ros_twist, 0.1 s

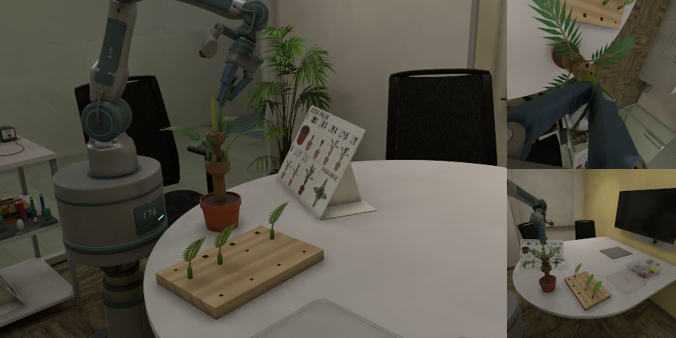R 419 62 384, -27 -40 -87, -46 -74 48, 2. Base. Camera 1189 -1202 652, -45 84 -31, 89 46 -5

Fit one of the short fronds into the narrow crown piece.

twist: {linear: {x: 0.001, y: -0.001, z: -0.044}, angular: {x: 0.00, y: 0.00, z: 0.00}}
gripper: {position: 0.000}
cmd_vel: {linear: {x: 0.000, y: 0.000}, angular: {z: 0.00}}
